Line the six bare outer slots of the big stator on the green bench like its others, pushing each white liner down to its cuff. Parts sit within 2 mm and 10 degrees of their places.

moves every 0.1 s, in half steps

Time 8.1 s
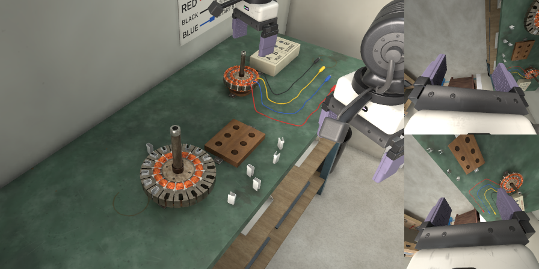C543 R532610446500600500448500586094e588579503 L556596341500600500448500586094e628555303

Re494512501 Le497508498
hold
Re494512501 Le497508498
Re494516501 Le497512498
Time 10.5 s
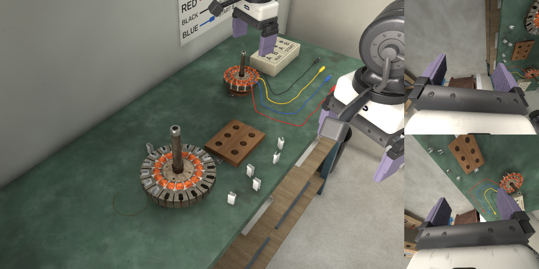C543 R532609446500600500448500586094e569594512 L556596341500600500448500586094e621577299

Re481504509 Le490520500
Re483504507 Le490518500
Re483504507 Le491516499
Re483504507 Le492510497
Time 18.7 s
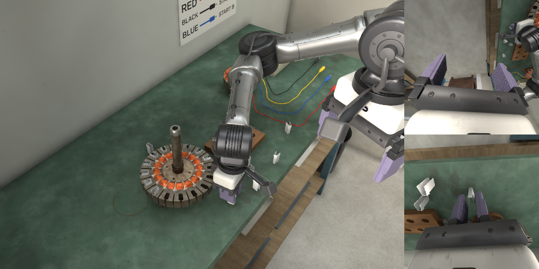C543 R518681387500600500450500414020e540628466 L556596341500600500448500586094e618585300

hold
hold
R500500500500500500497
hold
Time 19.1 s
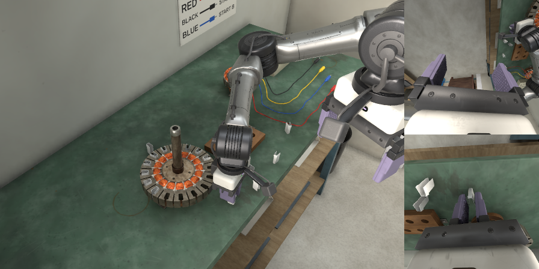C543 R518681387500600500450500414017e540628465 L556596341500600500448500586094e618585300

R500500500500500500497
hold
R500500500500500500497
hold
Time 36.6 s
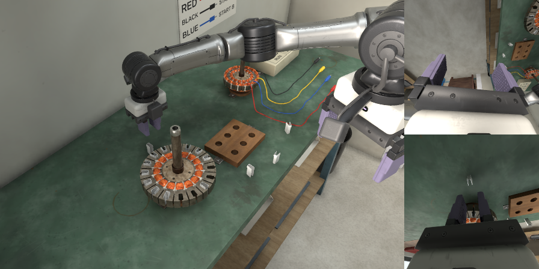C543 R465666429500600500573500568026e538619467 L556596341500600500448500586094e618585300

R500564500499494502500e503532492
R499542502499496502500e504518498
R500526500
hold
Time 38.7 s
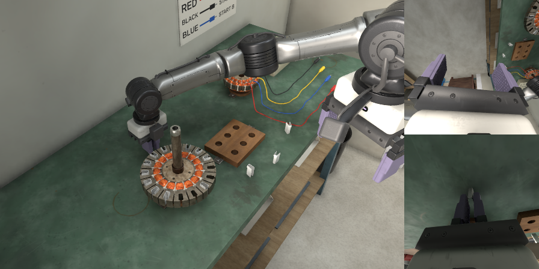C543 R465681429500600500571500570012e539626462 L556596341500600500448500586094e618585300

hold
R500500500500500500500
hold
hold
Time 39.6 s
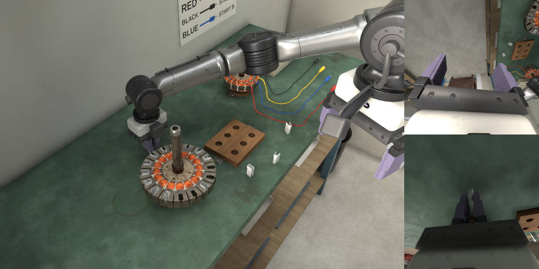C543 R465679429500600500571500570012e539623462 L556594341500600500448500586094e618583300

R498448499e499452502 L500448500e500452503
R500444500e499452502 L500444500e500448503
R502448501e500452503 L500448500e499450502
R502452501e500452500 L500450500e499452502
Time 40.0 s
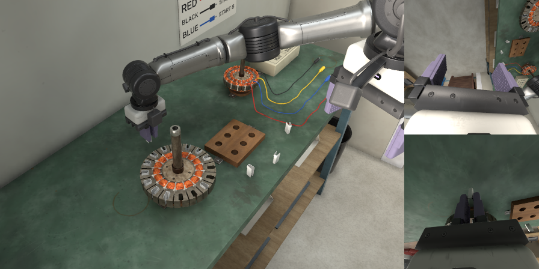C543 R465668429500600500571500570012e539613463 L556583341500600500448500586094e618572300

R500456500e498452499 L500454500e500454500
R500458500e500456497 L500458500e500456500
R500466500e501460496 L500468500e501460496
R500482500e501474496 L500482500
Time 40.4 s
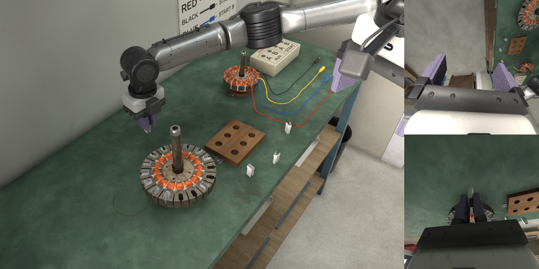C543 R465659429500600500571500570012e539604462 L556574341500600500448500586094e618563300

hold
hold
hold
hold
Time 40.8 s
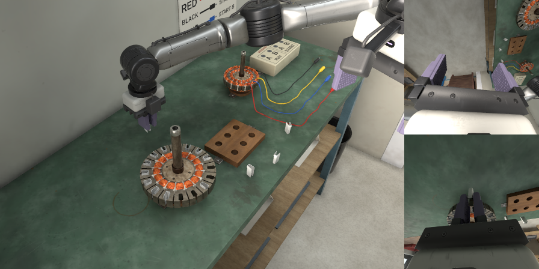C543 R465659429500600500571500570012e539603462 L556573341500600500448500586094e618562300

R520498514500498500500
R547498531500494500500
R576500551500490500500
R596498555500486500500
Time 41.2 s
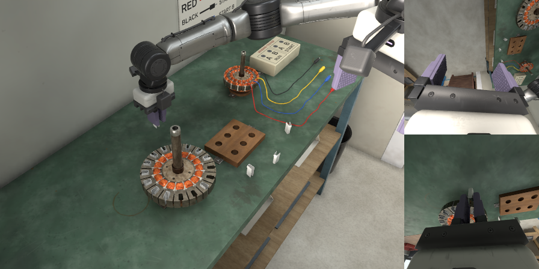C543 R473658434499600500568500573012e542605478 L556573341500600500448500586094e618562300

R613496548500482497500
R626496530500478497500e546486615
R626496495500474497500
R619496456500472497500
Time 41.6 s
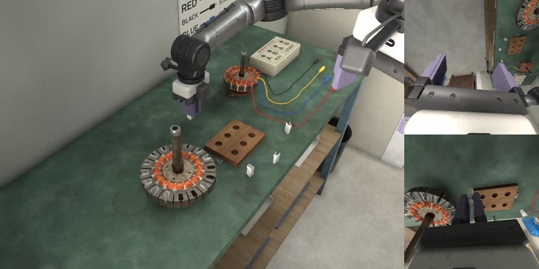C543 R497658440499600500557500582012e550603501 L556573341500600500448500586094e618562300

R591494415500472497500
R565494389500472497500
R534494372500474500500
R513498367500476500500e463518393
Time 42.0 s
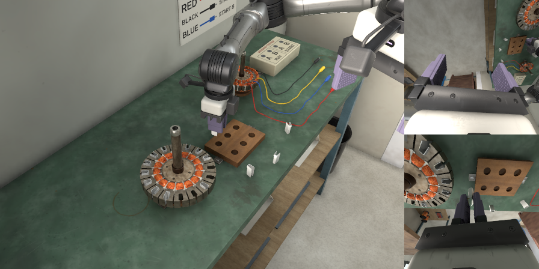C543 R511657419500600500540500592012e547607492 L556573341500600500448500586094e618562300

R493498371500478500500
R481500381498482499500
R477506408500488500500
R480514437500494500500
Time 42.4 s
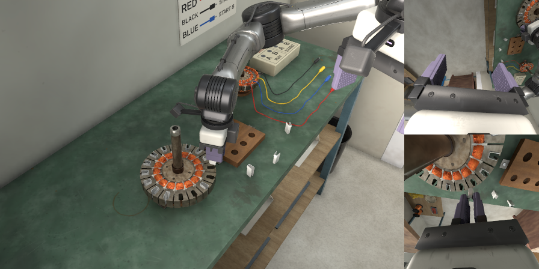C543 R508657395500600500528500596012e541610470 L556573341500600500448500586094e618562300

R489520470
R494520491
R499512502
hold
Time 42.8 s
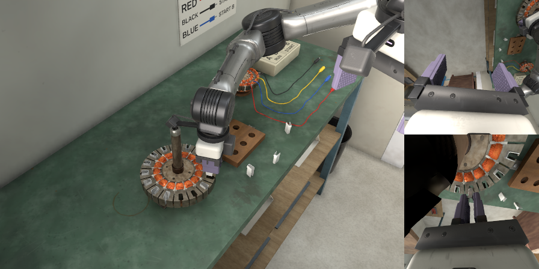C543 R507660391500600500527500596012e541611465 L556573341500600500448500586094e618562300

R500500500
hold
R500502500
R502504501500498500500
R503508500
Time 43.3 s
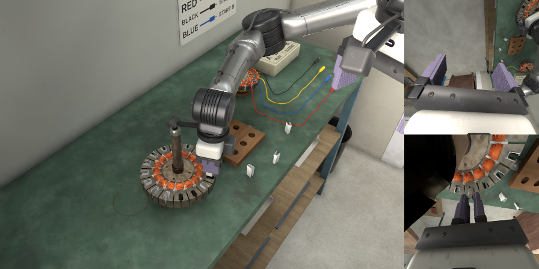C543 R507661391500600500526500596012e541611465 L556573341500600500448500586094e618562300

R503510500
R501510498
R500510500
R500510500
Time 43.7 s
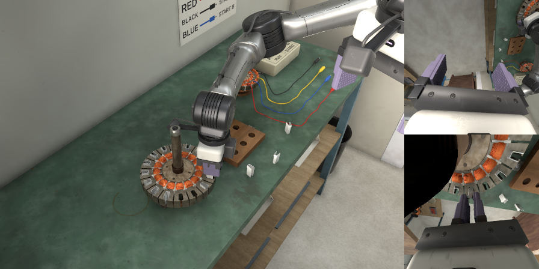C543 R507663391500600500526500597012e542612465 L556573341500600500448500586094e618562300

R500510500
R500510500
R500510500
R500510500
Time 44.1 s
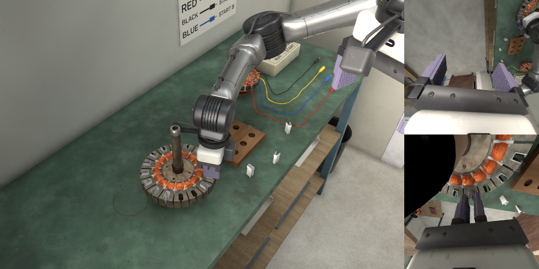C543 R507665391500600500526500597012e542613465 L556573341500600500448500586094e618562300

R500510500
R500510500
R500510500
R500512500
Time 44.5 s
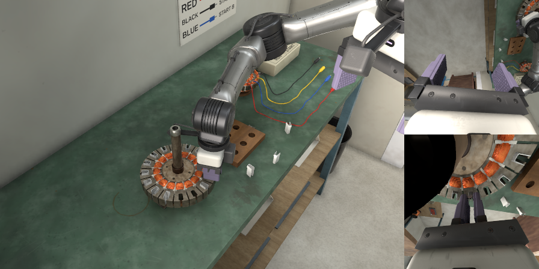C543 R507667391500600500526500597012e542614465 L556573341500600500448500586094e618562300

R500512500
R500510500
R500506500
hold
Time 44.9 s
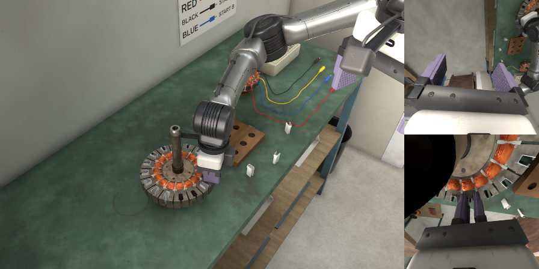C543 R507669391500600500526500597012e543615464 L556573341500600500448500586094e618562300

hold
R500500500500500500508
hold
hold
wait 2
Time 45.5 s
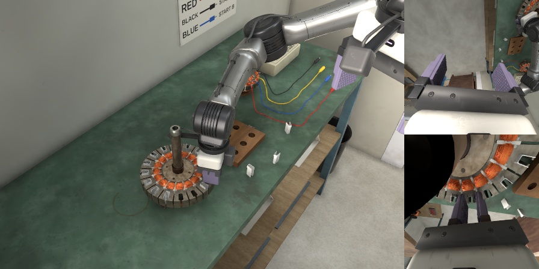C543 R507669391500600500526500597020e543615464 L556573341500600500448500586094e618562300

hold
R502494501
R506480502500496500500
R519472508500490500506
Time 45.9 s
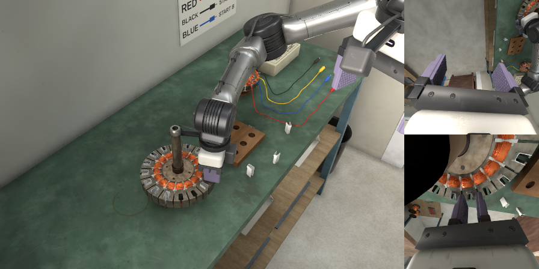C543 R508666391500600500524500597020e543615465 L556573341500600500448500586094e618562300

R539476520500482500500e500486542
R561490538500470500500e504486561
R578496552500456500500e510492573
R584500561501444498500e515494579
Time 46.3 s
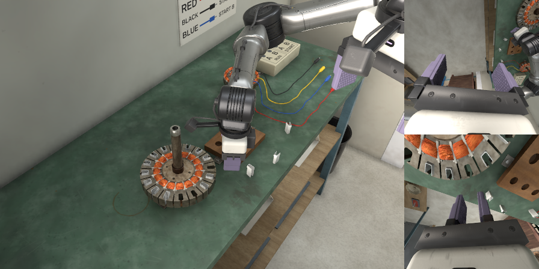C543 R521664400499600500500500600026e543612476 L556573341500600500448500586094e618562300

R581500562501436498500e518490579
R576500563501432498500e519484574
R572500565501428498500
R569500565501426498500
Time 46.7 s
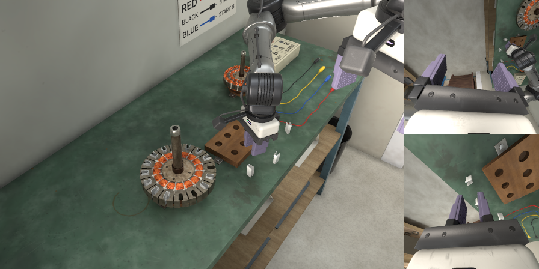C543 R536664412499600500453500588026e547609491 L556573341500600500448500586094e618562300

R566502566501426498500
R562502568500424500500
R559502569500424500500
R557502572501426498500
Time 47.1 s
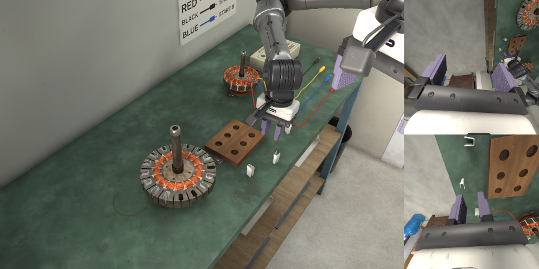C543 R549664426499600500414500551026e553605505 L556573341500600500448500586094e618562300

R558504575501428498500
R555504578501430498500
R556506581501434498500
R550512582500440500500
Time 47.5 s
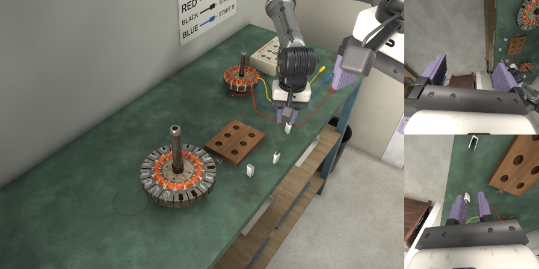C543 R561665443500600500400500505026e562598520 L556573341500600500448500586094e618562300

R543522579500450500500
R531532563500460500500
R516542536501472498500
R505542513501484498500
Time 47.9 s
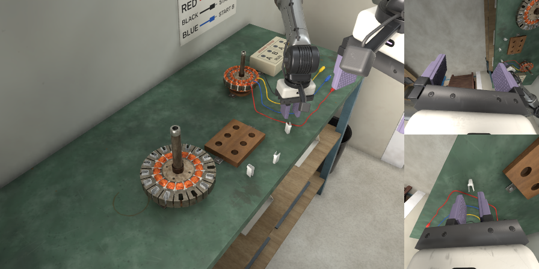C543 R566672454500600500402500479026e570593528 L556573341500600500448500586094e618562300

R499534502500494500500
R499520502
R502508501500500500500
hold
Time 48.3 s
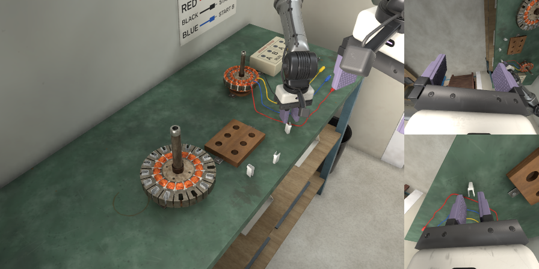C543 R566676454500600500403500477026e570595528 L556573341500600500448500586094e618562300

hold
R498512499500500500497
R500526497500502500500
R501526498
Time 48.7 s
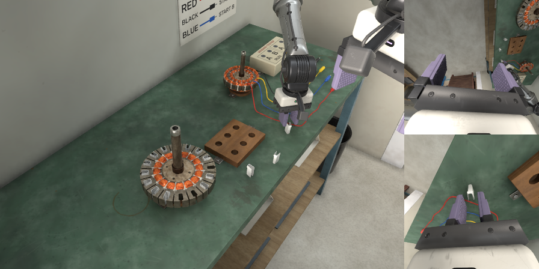C543 R566679454500600500402500478024e569596527 L556573341500600500448500586094e618562300

R501518498
R500510500500500500497
R500506500
hold
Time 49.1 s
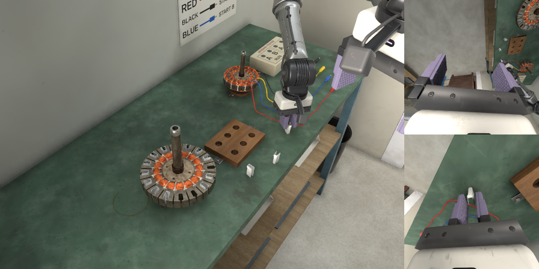C543 R566681453500600500402500478020e569597526 L556573341500600500448500586094e618562300

hold
R499500502500500500497
hold
R500500500500500500497
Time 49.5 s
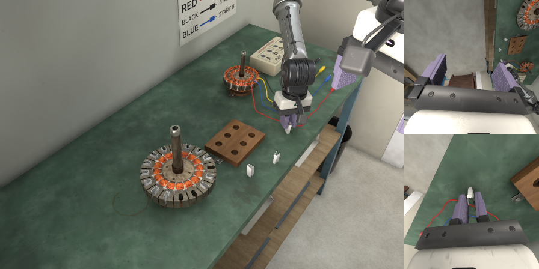C543 R566681454500600500402500478014e569597526 L556573341500600500448500586094e618562300

hold
R500500500500500500497
R500500500
R500500500500500500497
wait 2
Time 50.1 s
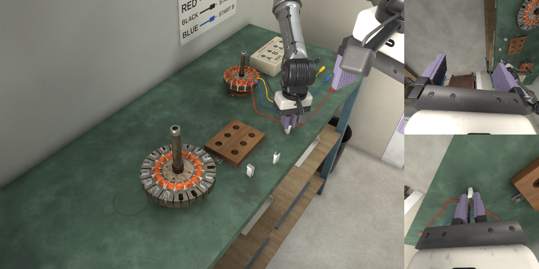C543 R566681453500600500402500478012e569597526 L556573341500600500448500586094e618562300

R500478500500504500500
R500452497500510500500
R493432485500520500500
R484430467500530500500
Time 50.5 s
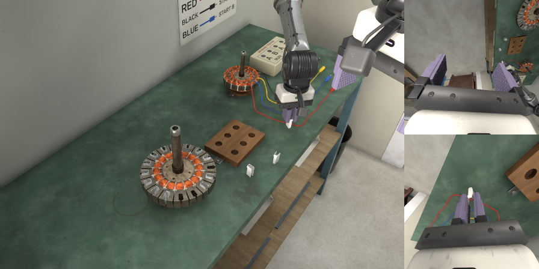C543 R566673453500600500401500485012e569594527 L556573341500600500448500586094e618562300

R467442443500542500500e466506469
R454458423500552500500
R442472415500558500500
R440480419500562500500
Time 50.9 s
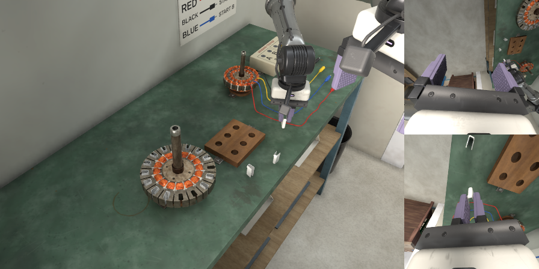C543 R557663439500600500402500520012e561598518 L556573341500600500448500586094e618562300

R436484424500564500500
R434486427500566500500
R430488429499566502500
R428488432499566502500
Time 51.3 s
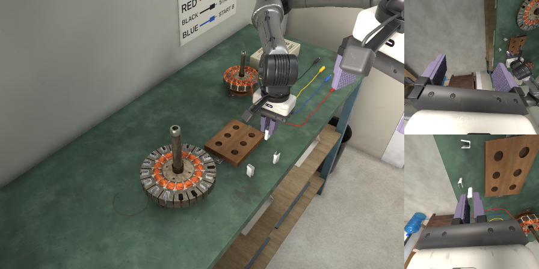C543 R544660423500600500422500562012e552604504 L556573341500600500448500586094e618562300

R426490436500566500500
R423490436500564500500e469508429
R419490438500560500500
R412488441499558502500
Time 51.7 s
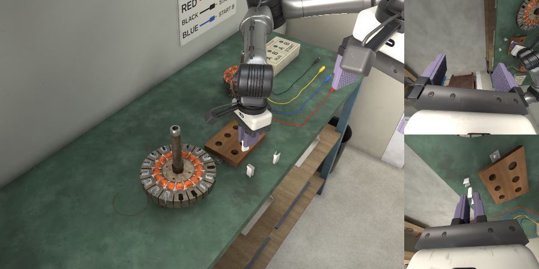C543 R527658410501600500457500590012e546606489 L556573341500600500448500586094e618562300

R412492448499550502500
R417494454500540503500
R434504468502526501500
R454512482500516500500
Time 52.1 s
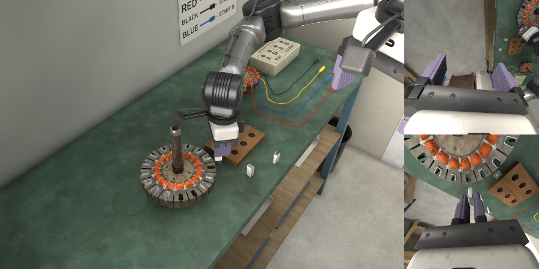C543 R511657400501600500486500599012e542608476 L556573341500600500448500586094e618562300

R477518494499506502500
R493518500
R500512500
hold
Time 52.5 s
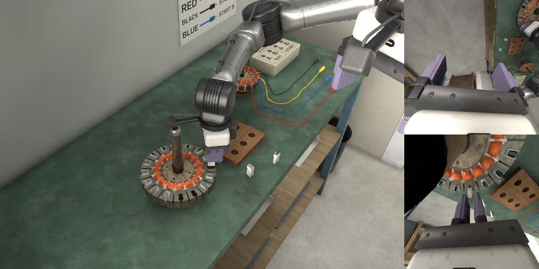C543 R508660400500600500489500599012e542609474 L556573341500600500448500586094e618562300

hold
R499500502
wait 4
R499500502
hold
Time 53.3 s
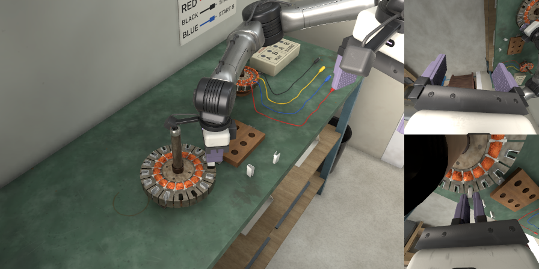C543 R508660400500600500489500599012e542609474 L556573341500600500448500586094e618562300

hold
hold
R501502498
R501506498
R500510500
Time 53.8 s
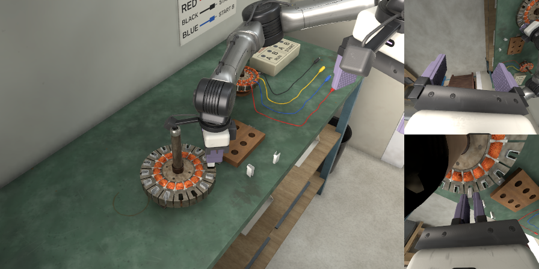C543 R508661400500600500489500599012e542609474 L556573341500600500448500586094e618562300

R500512500
R500512500
R500510500
R500510500500502500500
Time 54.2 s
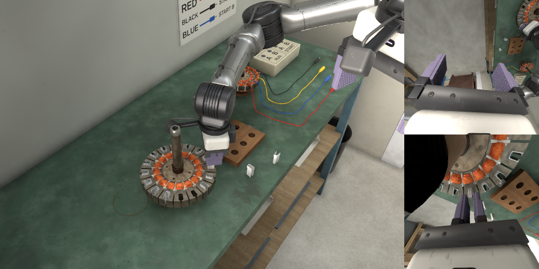C543 R508663400500600500489500599012e542610474 L556573341500600500448500586094e618562300

R500510500
R500512500
R500510500
R500510500
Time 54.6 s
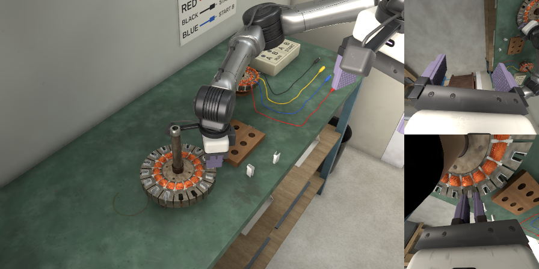C543 R508665400500600500489500599012e543611473 L556573341500600500448500586094e618562300

R500510500
R500512500
R500510500
R500510500
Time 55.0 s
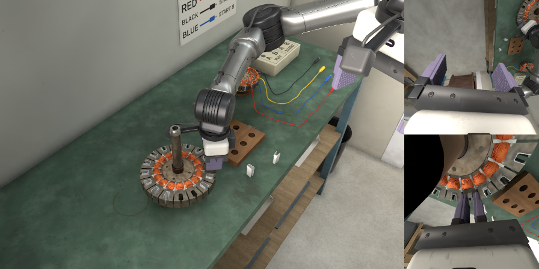C543 R508668400500600500489500599012e543612473 L556573341500600500448500586094e618562300

R500510500
R500510500
hold
hold
R500500500500500500508
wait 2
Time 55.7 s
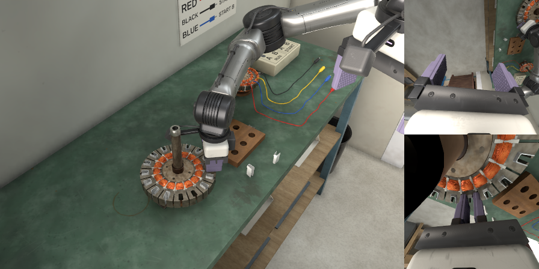C543 R508669400500600500489500599012e543613473 L556573341500600500448500586094e618562300

hold
hold
hold
R500498500
R504486501500498500500
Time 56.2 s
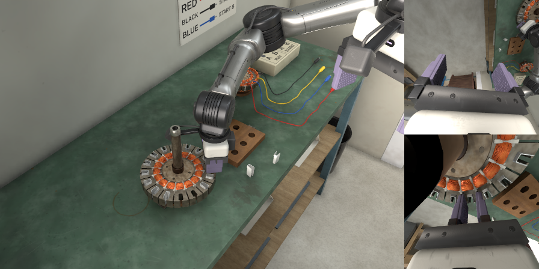C543 R508669400500600500489500599020e543613473 L556573341500600500448500586094e618562300

R509472504500496500506e496482512
R527476514500490500500e499482526
R548490526500484500500
R574502537500472500500
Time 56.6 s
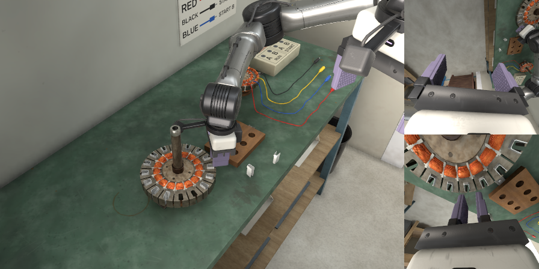C543 R513665402500600500483500598021e543610478 L556573341500600500448500586094e618562300

R588506545500460500500
R594510547501452498500
R594510547501448498500
R596512548501446498500
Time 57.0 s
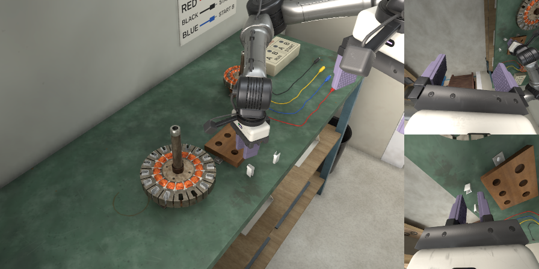C543 R532666412499600500453500588026e547610491 L556573341500600500448500586094e618562300

R596514548501448498500
R588516545500456500500e521492547
R576520538500466500500e518494537
R550528526500476497500
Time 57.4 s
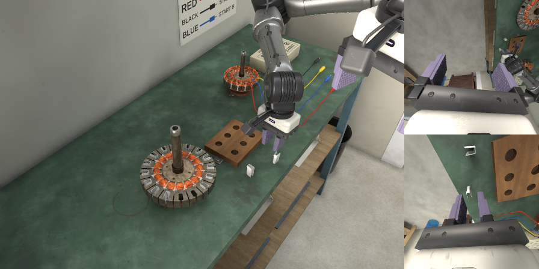C543 R550669421499600500428499569026e552609501 L556573341500600500448500586094e618562300

R528536512500486497500
R510532502
R503522500500498500500
hold
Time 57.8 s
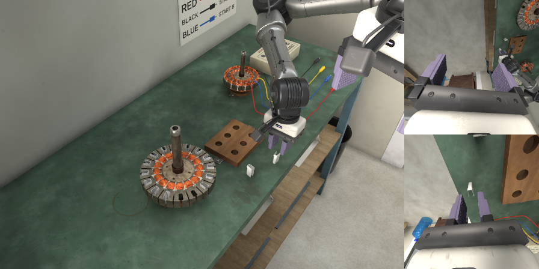C543 R554676422500600500423500564026e553611502 L556573341500600500448500586094e618562300

R499504502
hold
hold
R501512498500500500497
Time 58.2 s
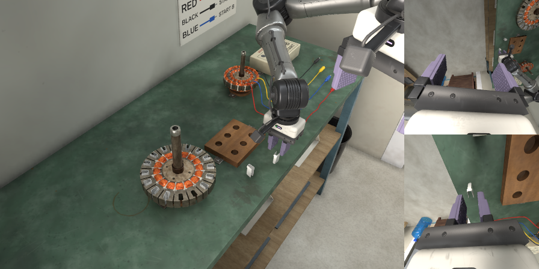C543 R554676423500600500423500564026e553611502 L556573341500600500448500586094e618562300

R501524498502498501500
R501526498
R500518500500498500497
R499510502
